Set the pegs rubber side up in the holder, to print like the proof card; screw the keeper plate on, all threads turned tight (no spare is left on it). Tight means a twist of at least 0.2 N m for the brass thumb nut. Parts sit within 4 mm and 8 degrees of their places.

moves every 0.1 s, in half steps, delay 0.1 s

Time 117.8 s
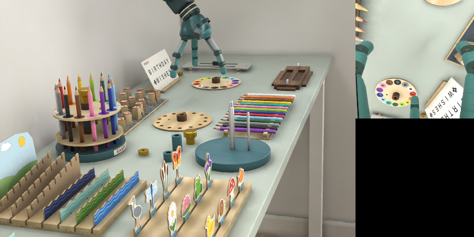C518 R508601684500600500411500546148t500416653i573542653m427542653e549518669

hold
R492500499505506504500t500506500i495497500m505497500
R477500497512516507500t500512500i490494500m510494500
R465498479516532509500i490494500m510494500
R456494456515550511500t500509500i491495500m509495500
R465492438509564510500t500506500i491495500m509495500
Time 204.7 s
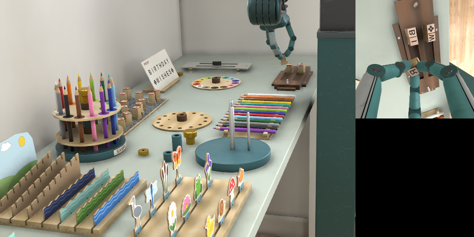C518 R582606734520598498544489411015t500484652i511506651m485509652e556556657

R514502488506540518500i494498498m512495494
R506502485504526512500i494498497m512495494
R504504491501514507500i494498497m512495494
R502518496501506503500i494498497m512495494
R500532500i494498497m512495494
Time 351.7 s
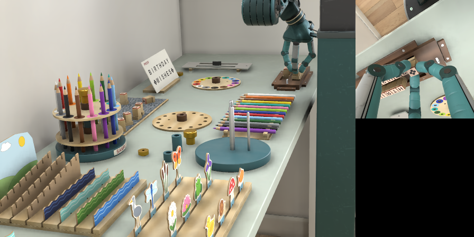C518 R588613713495600507402496482014t500483652i510506651m485509652e551554643

R501506503m514495493
R501506503m514495493
R504504500m514495493
Rm514495493
R503502499m514495493
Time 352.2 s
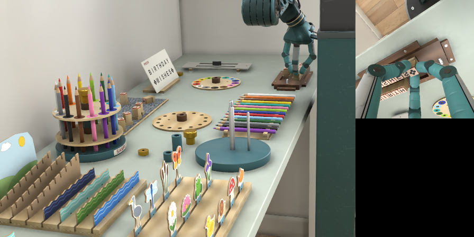C518 R589615713495600507402497482014t500483652i510506651m485509652e551554644

R500504500498500495500m514495493
R496506500496500490500m514495493
R495508502496500490500m514495493
R495510502499500493500m514495493
R497508503500500496500m514495493
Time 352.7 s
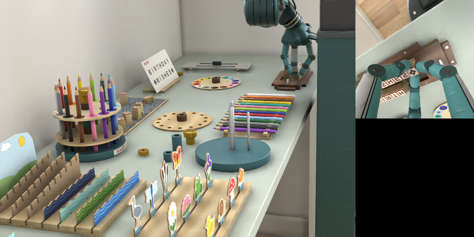C518 R588616713500600505402501482014t500483652i510506651m485509652e553554644

Rm514495493
Rm514495493
Rm514495493
Rm513495494
Rt500505498i497499499m506498497
Rt500499500i501500500m500500501
Rm499500500
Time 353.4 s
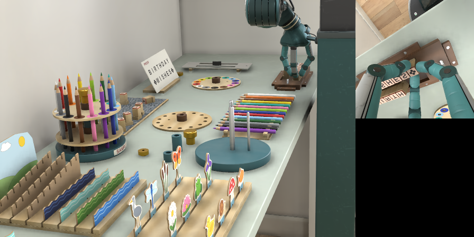C518 R588617713502600505402503482014t500483652i510506651m485509652e553554644

Rt500498500i502501500m499501500
Rt500498500i502501500m498501499
Ri503501500
Rt500498500m498501500
Ri502501500m499500500
R500492500t500500499i504502501
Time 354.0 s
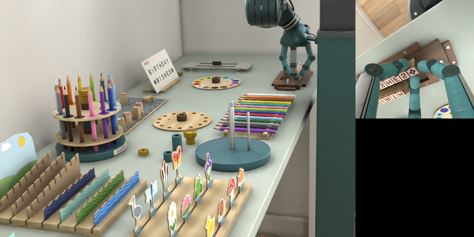C518 R588617714502600505402503482021t500479653i513508651m482510652e553554644

R500482500i504502501m500500501
R498472499t500501500i504502501
R498466499t500500501
R492472508
R483486519501496503500
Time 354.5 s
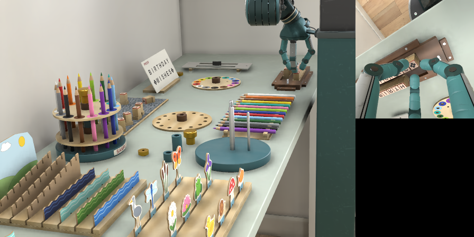C518 R587611714502600505402503482025t500479653i517510652m482510653e553554643

R462498512498494504500
R437500489492496503500
R417498459487496505500
R408496436484492508500
R400496424481486509500
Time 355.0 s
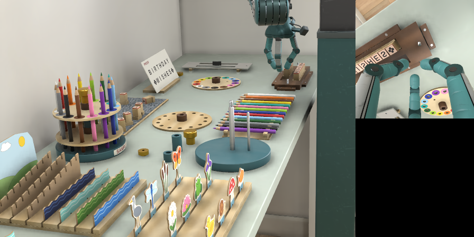C518 R573610710499600499402499478025t500479653i518510652m482510653e558554642

R397496425478482510500
R391498435477480514500
R384502450478480517500
R379502463485468515500
R374500469496452514500
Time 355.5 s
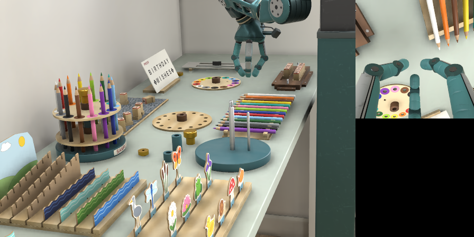C518 R548609694492598483407486465025t500479653i518510652m482510653e570553642

R377498462505442513500
R388498442508436512500
R402498424508438512500
R415500413505446513500
R413500412505458515500
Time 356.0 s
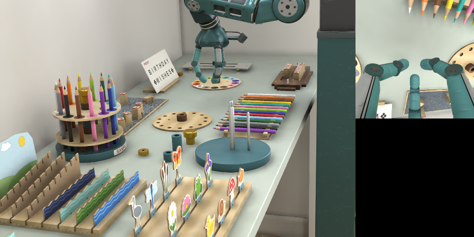C518 R518609681493598482437482425025t500479653i518510652m482510653e573554656

R400500422505466515500
R388502432507474514500
R381504437508482512500
R383504438509490510500
R388502436508494508500
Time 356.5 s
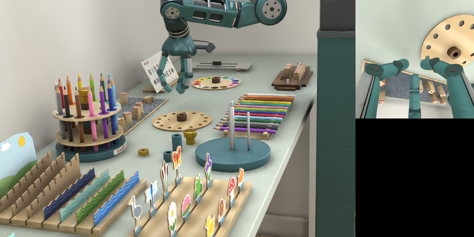C518 R489609660487598487464483408025t500479653i518510652m482510653e558556662

R393502440508496501500
R396502448509498493500
R406504454508504486500
R421506456503510482500
R437506454501512481500
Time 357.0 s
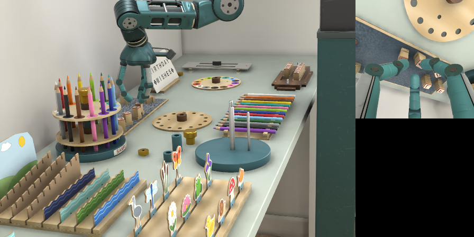C518 R463610646492600495464492407025t500479653i518510652m482510653e528550653

R463504448505506487500
R490504442509500495500
R508506449507498499500
R512504466503496499500
R509504484
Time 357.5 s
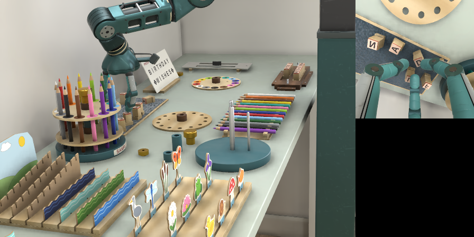C518 R457612633500600500460500408025t500479653i518510652m482510653e510539642

hold
R500500500500500500500
hold
R500502500t500498500i502501500m499501500
R502510501
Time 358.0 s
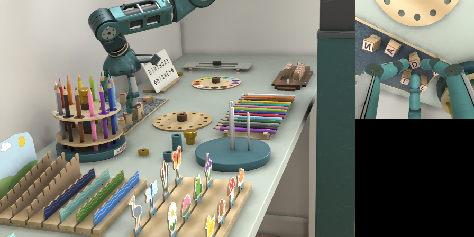C518 R458612632500600500461500408025t500479653i518510652m482510653e510539641

R504518502500502500500
R504520502
R499516502
hold
hold
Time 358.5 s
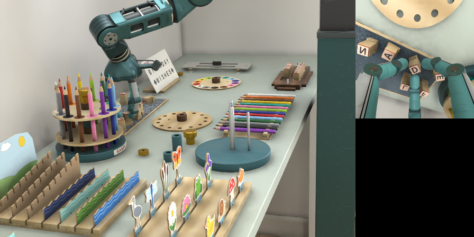C518 R458616632500600500461500408028t500477653i519511652m481511653e509538641

hold
Rt500506500i496498500m505497500
hold
Rt500506500i496497500
Rt500506500i495497500m505497500
Rt500503499i498499499m503498499
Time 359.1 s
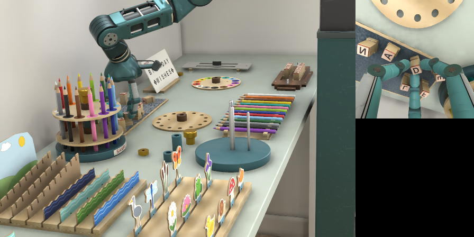C518 R458616632500600500461500408020t500482653i517510653m484509653e509538641

Rt500506497i494496496m507496496
R500502500t500509495i489494494m511494493
Rt500510495i488493494m512493493
Rm511494494
Ri489494495
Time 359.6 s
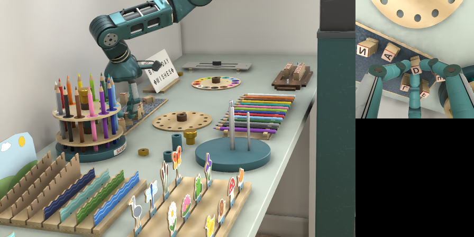C518 R458616632500600500461500408017t500484653i516509652m486508652e509538641

hold
hold
R500484500
R500468500500494500500
R500454500500470500500
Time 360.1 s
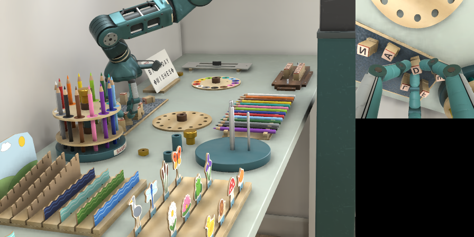C518 R458615632500600500461500408017t500484653i516509652m486508652e509538641

R501448503501450498500
R499464517500462500500
R499486534500488500500
R507498557497504501500
R524498573494506504500
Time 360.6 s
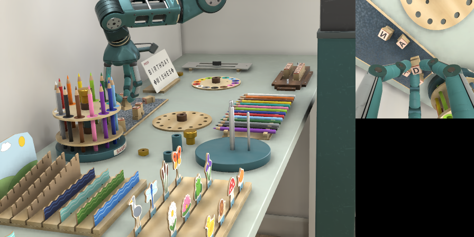C518 R458606635500600500485500401017t500484653i516509652m486508652e516543644

R558498578494502510500
R590496576496500514500
R604496572497500512500
R607494566497504507500
R606496564493508501500
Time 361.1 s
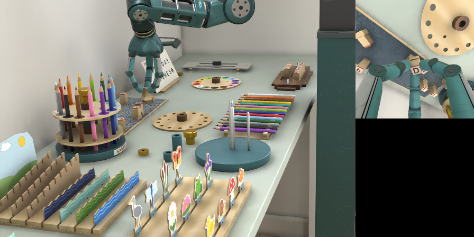C518 R474605655492600495483494402017t500484653i516509652m486508652e539554657

R604498563491512496500
R602498566492516494500
R600498568492522492500
R602498568496528490500
R600500568496534488500
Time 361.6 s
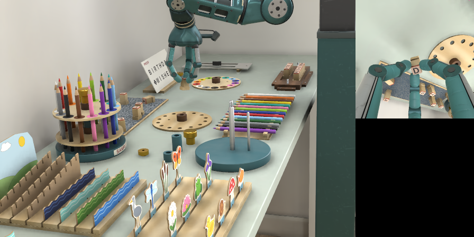C518 R499604670492599489473488405017t500484653i516509652m486508652e565556662

R597500573497542486500
R594502576497548486500
R597502573500554485500i489493494m510495495
R602502568500556485500
R605502565502554484500
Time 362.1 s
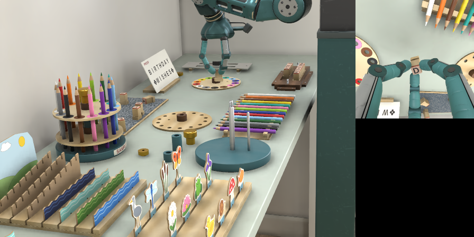C518 R527604690499599486436489424017t500484653i516509652m486508652e574554653

R605502565504550484500
R600504572508544486500
R593504578512536486500
R592504582514526486500
R592504582515518489500
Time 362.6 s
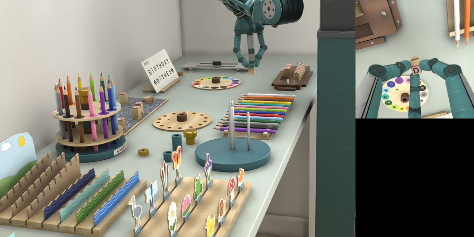C518 R554605707504599489410499457017t500484653i515509652m486508652e565554648

R586504575516512492500
R575504564514506493500
R564502540509504493500
R553500513506506496500
R536500498503506497500
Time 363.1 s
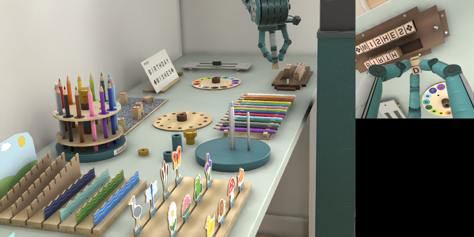C518 R575606724510600499406509467017t500484653i515509652m486508652e559556653

R523502492
R511516494
R503530499
R500534500
R499526502
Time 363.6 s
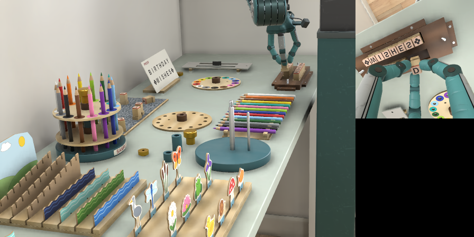C518 R580609723511599500405510470017t500484653i515509652m486508652e558555651

R500514500
hold
hold
R500500500
R500502504498496499500
R502504510496490500500
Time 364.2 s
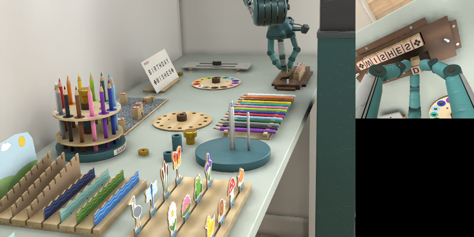C518 R580612723511599500405510470017t500484653i515509652m486508652e558555651

R504504512496486500500
R504502512496486500500
R502502512496488500500
R501506509
R498508504i490493494m510495495
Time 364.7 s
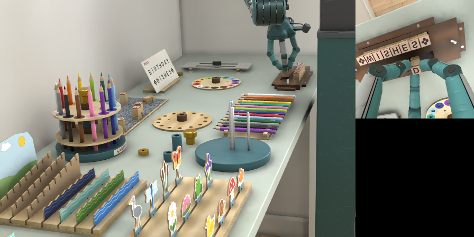C518 R581613725511599497409509460017t500484653i515509652m486508652e558556654

hold
R496502500
R495504502i490493495m510495496
R495504502501500503500
R498506499506500507500
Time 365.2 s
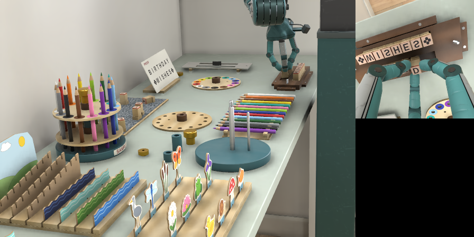C518 R581614726511599497409509459017t500484653i515509652m486508652e558556655

R501510498511498511500t500510495i490493495m510495495
R504510500512498512500i490493495m510495495
R500500500498500499500i490493495m510495495
Ri490493495m510495495
R497500503i490493495m510495495
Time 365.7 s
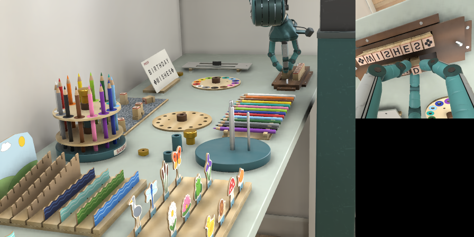C518 R581614726507600502409507459017t500484652i516509652m486508653e557555652

Ri490492495m510495495
Ri490492495m510495495
Ri490492495m510495495
Ri490492494m510495495
R500496500498500499500i490492494m510495495
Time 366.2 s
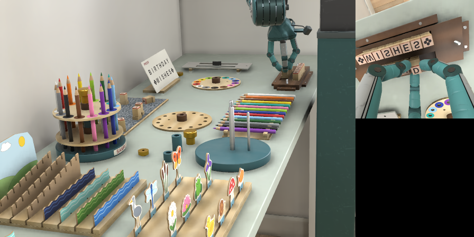C518 R581614726508600500409508459017t500484652i516509652m486508653e557555653

R499490497495500496500i490492494m510495495
R499490497i490493495m510495495
Ri490493495m510495495
Ri490493495m510495495
Ri490492495m510495495
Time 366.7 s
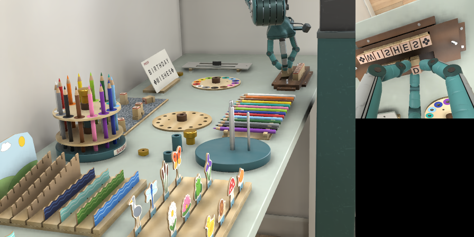C518 R581613725510599498409508459017t500484652i516509652m486508653e558556653

R500500500i490492495m510495495
R499504502497500501500i490492494m510495495
R500508504497498501500t501509496i490492494m510495495
R500508504498498499500i490492494m510495495
R497506501i490492495m510495495
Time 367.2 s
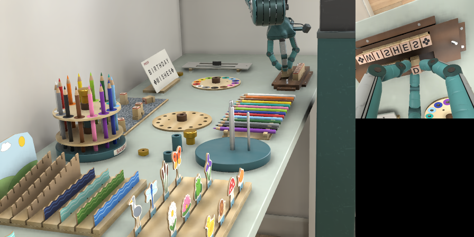C518 R581613725510600497409508459017t500484652i516509652m486508653e557556654

R496502500i490492495m510495495
R493502501i490492495m510495495
R496504500503500503500i490492494m510496495
R501508498508500508500i490492494m510496495
R505510498511498511500i490492494m510496495
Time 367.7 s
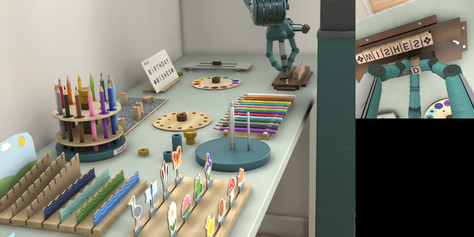C518 R580614726510599498409508458017t500483652i515509652m486508652e558556654

R506510500512498512500i490492495m510495495
R507512503509500510500i490492495m510495495
R505512509496500509500i490492495m510495495
R504508510489500506500i490492494m510495495
Ri490492494m510496495
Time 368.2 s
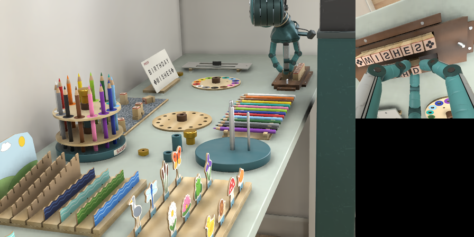C518 R582616726501600504409503458017t500484652i515509652m486508652e556555652

R499500502503500499500i490492494m509496495
R499500502507500499500i490492494m509496495
Ri490492494
Ri490492495m509496496
Ri490492495m509496496
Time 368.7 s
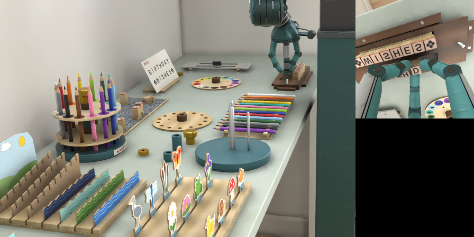C518 R582616726500600503409502458017t500483652i515509652m486508652e556555652

Ri490492495m509496496
Ri490492494m509496496
R500500500i490492494m509496496
Ri490492494m509496496
Ri490492494m509495496
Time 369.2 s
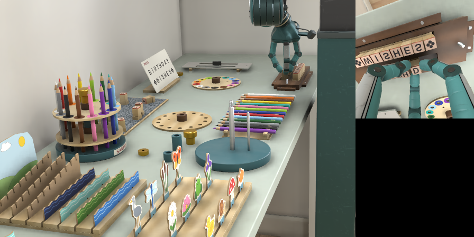C518 R581616726500600503409502458017t500483652i515509652m486508652e556555652

Ri490492494
Ri490492494
Ri491492494
Ri491492494
Ri490492494
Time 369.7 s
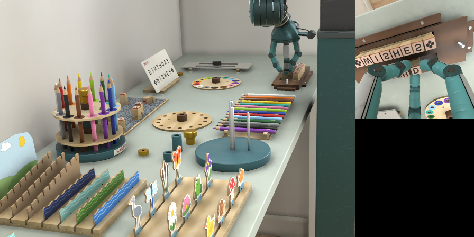C518 R581616726501600503409502458017t500483652i515509652m486508652e556555652

Rt501508496i491492495m508496496
Rt500504498i496497498m504498498
Rt500499500i501500500m499500500
Rt500499500
Rt500498500i501501500m498501500
Rt500498500i502501500m498501500
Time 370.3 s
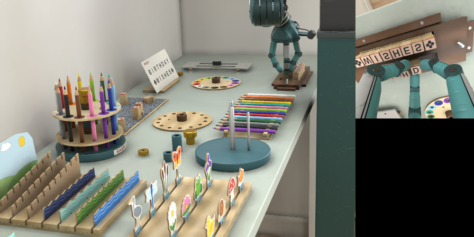C518 R581616726501600503409502458020t500482652i517510652m485508652e556555652

Rm498501500
Rm498501500
Ri499499500
R500494500
R501484503501500498500
